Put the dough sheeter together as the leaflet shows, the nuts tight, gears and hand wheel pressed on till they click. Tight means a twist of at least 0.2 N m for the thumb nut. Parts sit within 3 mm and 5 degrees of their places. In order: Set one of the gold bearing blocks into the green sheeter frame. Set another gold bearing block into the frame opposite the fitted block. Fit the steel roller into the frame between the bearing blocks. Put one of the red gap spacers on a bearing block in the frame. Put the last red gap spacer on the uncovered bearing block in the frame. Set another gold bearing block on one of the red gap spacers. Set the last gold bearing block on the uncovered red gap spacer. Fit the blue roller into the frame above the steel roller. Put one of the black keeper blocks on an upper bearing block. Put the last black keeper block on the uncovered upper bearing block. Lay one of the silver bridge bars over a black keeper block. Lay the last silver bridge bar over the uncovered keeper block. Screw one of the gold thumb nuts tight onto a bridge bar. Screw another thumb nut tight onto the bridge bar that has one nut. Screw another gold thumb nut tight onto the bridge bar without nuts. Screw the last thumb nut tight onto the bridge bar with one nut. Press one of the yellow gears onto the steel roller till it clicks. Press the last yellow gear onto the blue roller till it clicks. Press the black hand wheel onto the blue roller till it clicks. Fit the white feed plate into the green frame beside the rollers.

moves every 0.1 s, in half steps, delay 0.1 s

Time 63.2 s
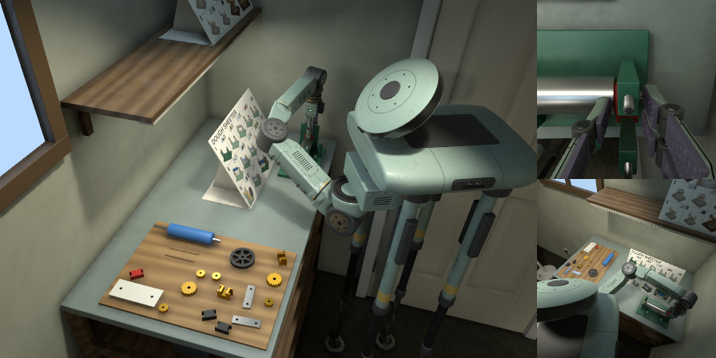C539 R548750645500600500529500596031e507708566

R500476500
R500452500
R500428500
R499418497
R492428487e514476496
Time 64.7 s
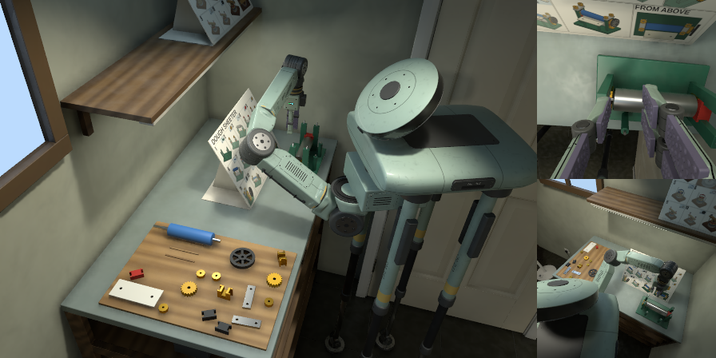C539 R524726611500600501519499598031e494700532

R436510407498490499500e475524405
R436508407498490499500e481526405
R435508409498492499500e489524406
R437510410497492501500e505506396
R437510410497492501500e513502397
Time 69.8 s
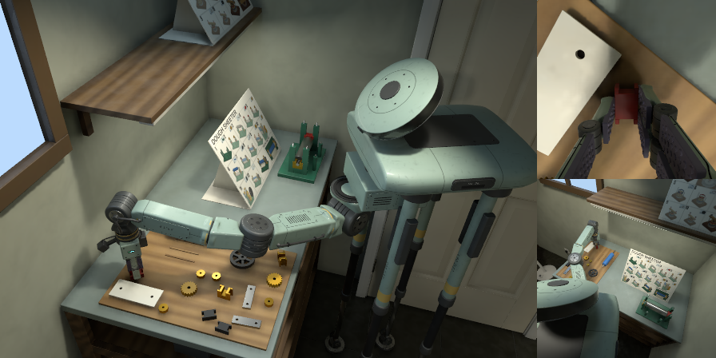C539 R407767468500600500464500593023e495725464

hold
hold
hold
hold
hold
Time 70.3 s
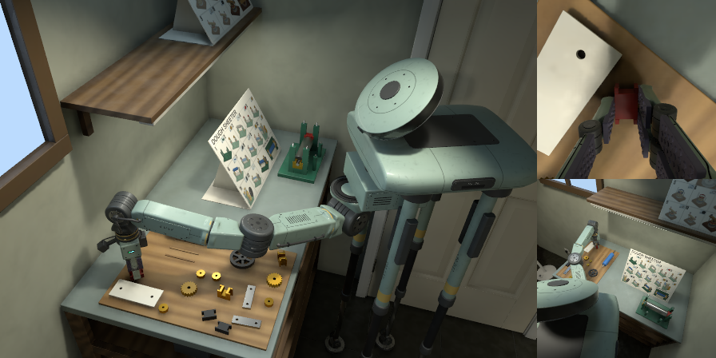C539 R407767468500600500464500593022e496725464

R503478503
R511456510
R528442528500502500500
R547444547500506500500
R562452561500510500500
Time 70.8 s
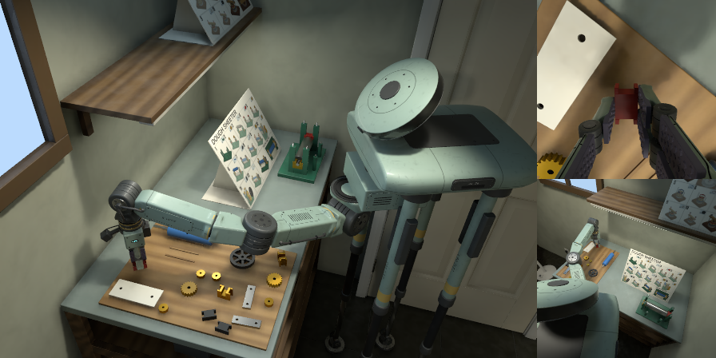C539 R411758472499600500465500594022e497721463

R572460568501510498500
R575468573501510496500
R575474573503512497500
R576478576503512499500
R576478576501510498500
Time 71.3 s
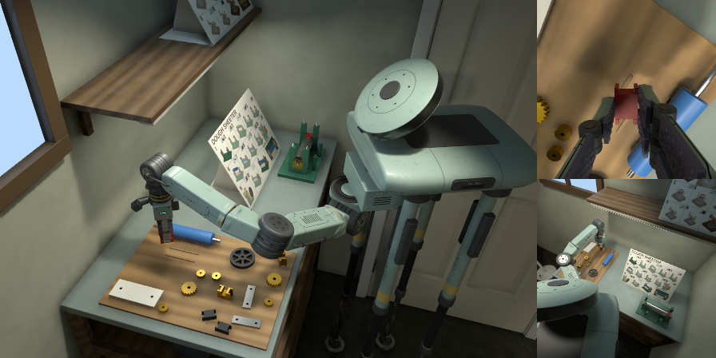C539 R430749491499600500475500597022e507715454

R578478576501510498500e514490490
R578480576501510498500
R578482576503512499500
R578482576503512497500
R578480576501510496500
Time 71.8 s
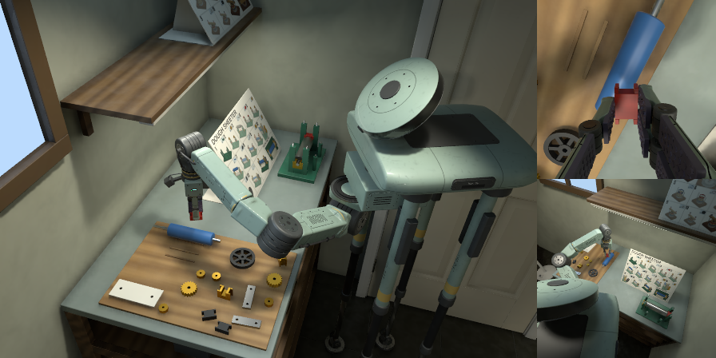C539 R450744511499600500484500599022e512711451

R577482578501510498500
R577482578501510498500
R579482579501512498500
R576482576501512498500
R576482576503510499500
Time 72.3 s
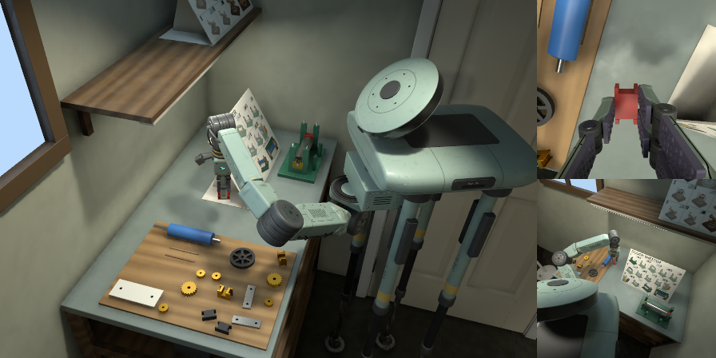C539 R470739531499600499494501600022e512705455

R577482578503510499500
R575484578501512498500e470492545
R575484580501512498500e457504553
R573486579501512498500e461496559
R575484580500512500500e456498570
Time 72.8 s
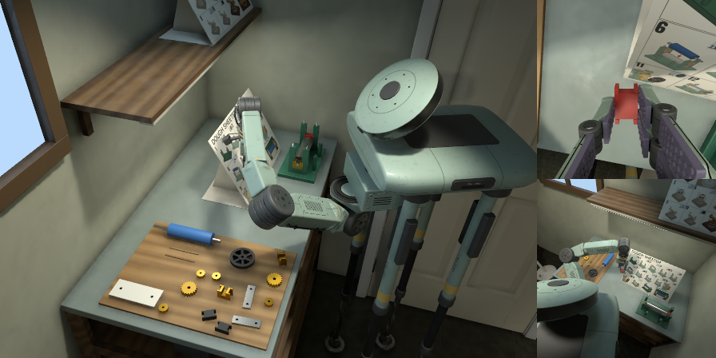C539 R490734552500600500504500600022e506700466

R575484580502512501500e463492574
R571488578503512499500e465494581
R572486581501512498500e468494590
R570488580501512498500e469500599
R573490579501512498500e477500602
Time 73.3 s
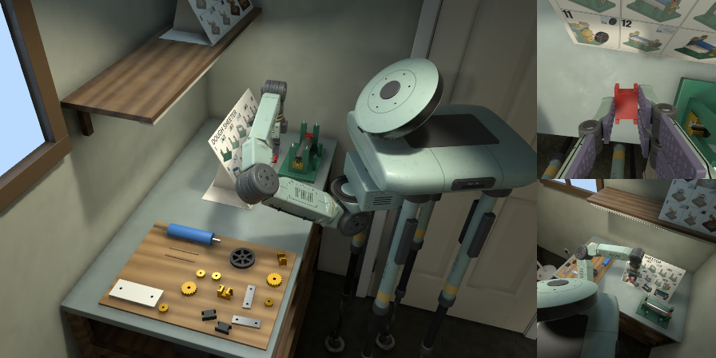C539 R510730574500600499516501599022e497698487

R573492579502512501500e479504607
R574492581502512501500e488504612
R571498578500512500500e500494601
R563504569501510498500e505500592
R548506552503508499500e500516576
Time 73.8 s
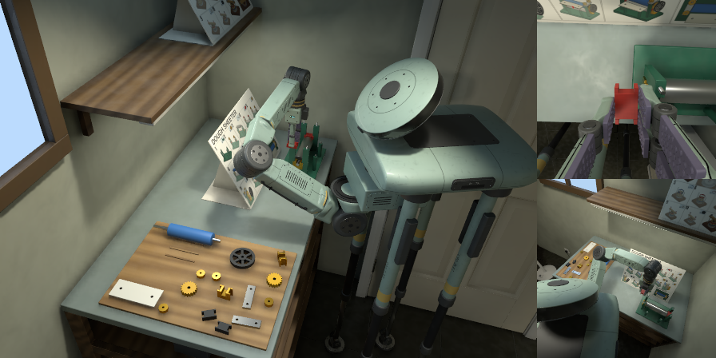C539 R529729595500600499527501596022e493697516

R530506535e499516552
R515502518502502501500
R506500506
hold
hold
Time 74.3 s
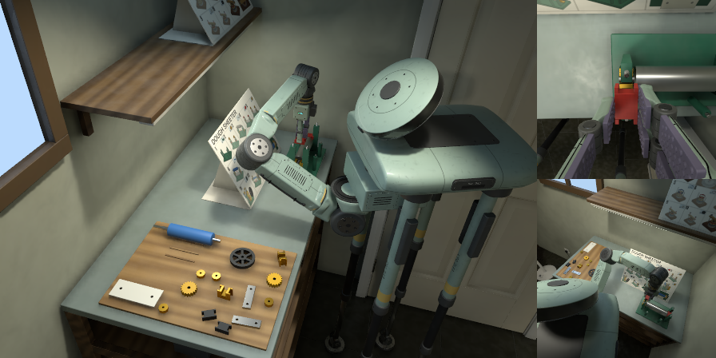C539 R535730602500600500529500596022e493699528

R500518500
R500532500
R500532500498500499500
R500526500
R500534500
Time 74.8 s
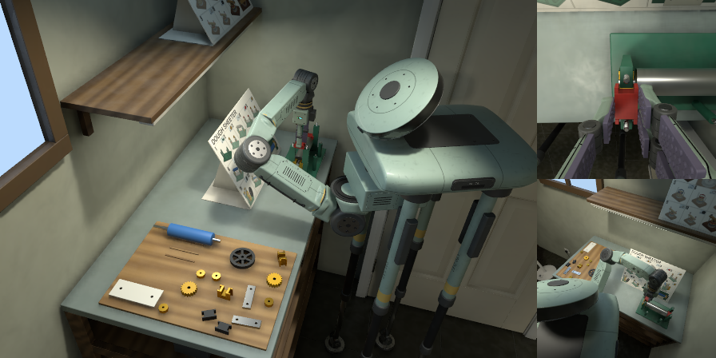C539 R535735602500600499529500596022e492701527

R501546498
R500552500e486526497
R498552499e485528499
R500542500
R500526500
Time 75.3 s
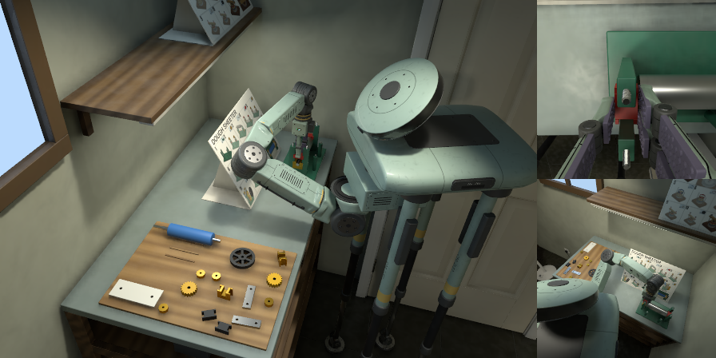C539 R535748602500600499529501596022e489706527

R500512500
hold
R500500500
hold
R500500500500500500510
R500500500500500500509
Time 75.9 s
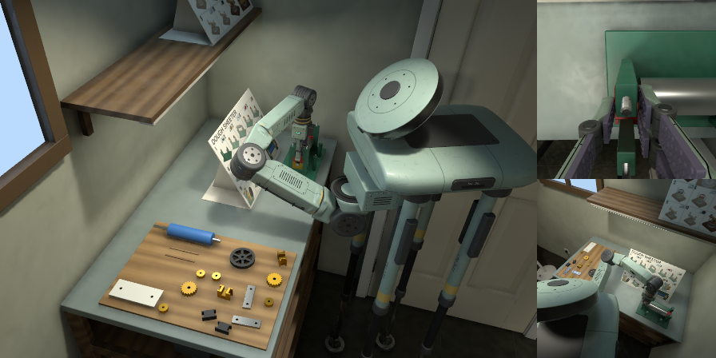C539 R535750602500600499529500596022e488708527

hold
hold
R500496500
R500476500
R500450500
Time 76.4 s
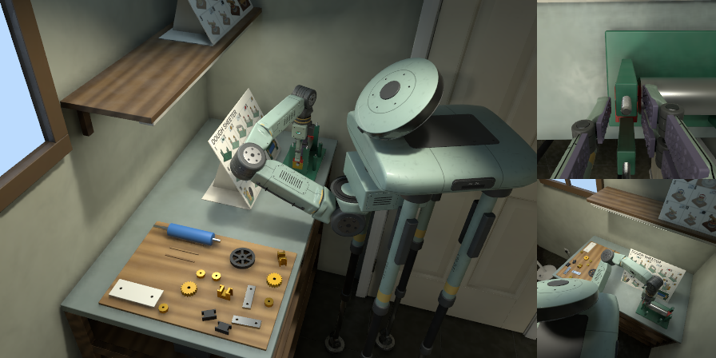C539 R535749602500600499529501596031e488707527

R500426500
R499416497
R495426484e511476491
R486446466e502490475
R474468439e490504446
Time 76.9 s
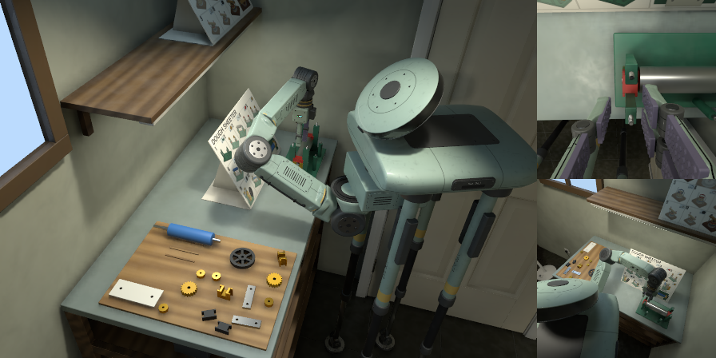C539 R534731600500600500529500596031e492700526

R465486415e482518422
R461500403e480530409
R458510398e483536399
R457516395e500524380
R457518395498502499500e519510367
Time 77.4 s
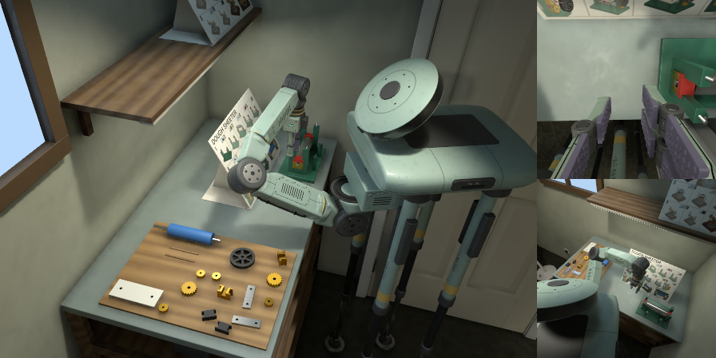C539 R524729576500600500529500596031e488705505

R459520396e530512367
R459522396e545512363
R457524395e562510363
R457522395e572512372
R459522396e581512382
